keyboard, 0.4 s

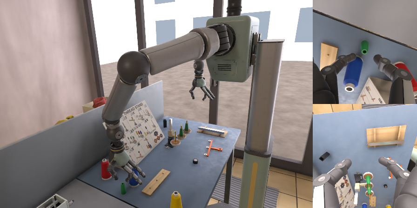R 282 453 1399, 0 100 0, 85 0 -53, 56, tips 0 -38 145, 23 102 129, 0 36 146, -23 103 129. L -189 617 768, 1 100 0, -96 1 28, 36, tips 0 28 145, 23 -102 129, 0 -26 146, -23 -102 129. Base. Camera 701, -2 33 94, 100 5 0

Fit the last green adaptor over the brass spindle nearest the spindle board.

L> a1 f2
